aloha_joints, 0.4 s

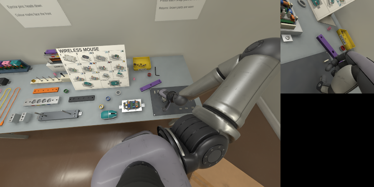R joints 136 57 -19 137 -22 38 -48, 321 -249 51, 0 1 -100, 99 15 0, 4, tips 15 27 90, 15 52 92, 6 36 62, -8 34 55. Torso joints 818. Base. Head -20 64. Camera 109 -24 685, 42 -15 -90, -34 -94 0
[2.382, 0.992, -0.330, 2.385, -0.381, 0.670, -0.846, 0.05, 0.015, 0.027, 0.090, 0.015, 0.052, 0.092, 0.006, 0.036, 0.062, -0.008, 0.034, 0.055, 0.818, 0.000, 0.000, 0.000, -0.345, 1.109]

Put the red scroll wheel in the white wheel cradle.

[2.641, 1.046, -0.717, 2.302, -0.481, 0.664, -0.601, 0.05, 0.015, 0.027, 0.090, 0.015, 0.052, 0.092, 0.005, 0.036, 0.062, -0.008, 0.034, 0.055, 0.819, 0.000, 0.000, 0.000, -0.345, 1.108]
